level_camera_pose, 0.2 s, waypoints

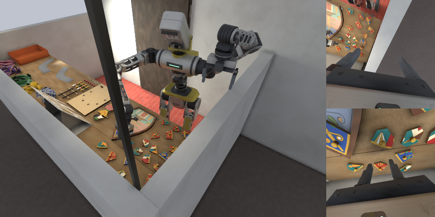R -269 878 704, -22 91 -36, 85 0 -53, 46. L 235 421 653, 0 100 0, 87 0 -49, 110. Base. Camera 960, -1 66 75, 100 1 0
R433719426478591464585500447046 L559605413500600500587500451110 B500500500

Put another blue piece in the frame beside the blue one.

R439720413482590461590500457046
